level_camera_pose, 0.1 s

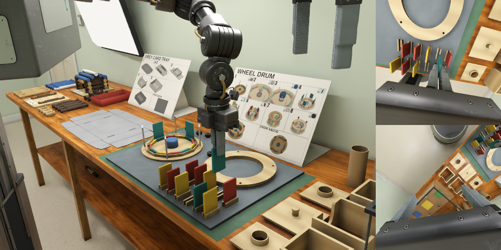R 174 80 468, 0 100 0, -10 0 99, 110. L 58 391 831, 0 100 0, 63 0 -78, 5. Base. Camera 552, -2 35 94, 100 6 0
R543520367500600500490500599110 L515598458500600500563500422005 B500500500

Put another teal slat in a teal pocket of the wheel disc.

L515592458500600500563500422000
